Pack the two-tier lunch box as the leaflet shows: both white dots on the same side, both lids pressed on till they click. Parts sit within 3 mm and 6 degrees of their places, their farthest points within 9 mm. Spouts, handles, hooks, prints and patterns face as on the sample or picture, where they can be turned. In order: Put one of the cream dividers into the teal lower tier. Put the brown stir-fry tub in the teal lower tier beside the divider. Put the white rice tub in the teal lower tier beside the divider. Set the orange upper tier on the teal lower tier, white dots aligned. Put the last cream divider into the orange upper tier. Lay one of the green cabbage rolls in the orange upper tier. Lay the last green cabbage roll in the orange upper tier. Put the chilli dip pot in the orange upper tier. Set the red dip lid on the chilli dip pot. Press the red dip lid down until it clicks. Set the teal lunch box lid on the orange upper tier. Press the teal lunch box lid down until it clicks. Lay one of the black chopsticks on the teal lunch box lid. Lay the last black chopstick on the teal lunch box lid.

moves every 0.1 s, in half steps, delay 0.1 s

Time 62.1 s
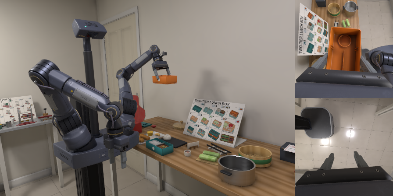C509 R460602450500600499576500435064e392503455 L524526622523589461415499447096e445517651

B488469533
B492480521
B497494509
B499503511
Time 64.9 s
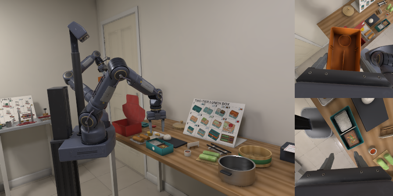C509 R505602551500600500598500520064e460503502 L409525707545589495490500401096e338517664

B507506507
B507506508
B507506509
B507506509
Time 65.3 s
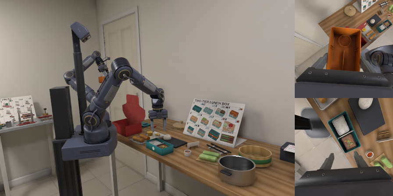C509 R508602556500600500598500522064e464503506 L409525710545589496492500400096e339517665

B507505508
B506504507
B504504505
B503503503
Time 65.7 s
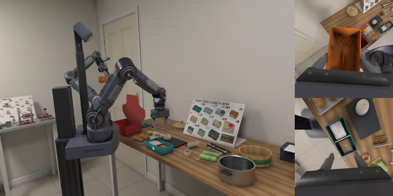C509 R512602562500600500597500524064e469503510 L409525713545589497494500400096e340517667

hold
hold
B500500501
B501501502
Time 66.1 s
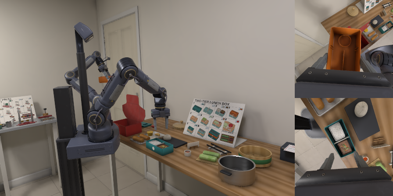C509 R512602563500600500597500525064e470503511 L409525714545589497495500400096e340517667

B502502503
B503502503
B503502503
B503503504
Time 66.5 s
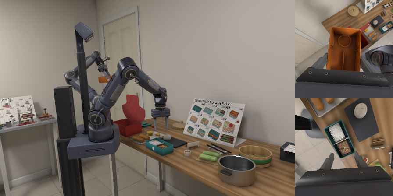C509 R513602565500600500597500526064e471503513 L408525715545589498496500400096e340517668

B504503504
B504503504
B504503504
B504503505
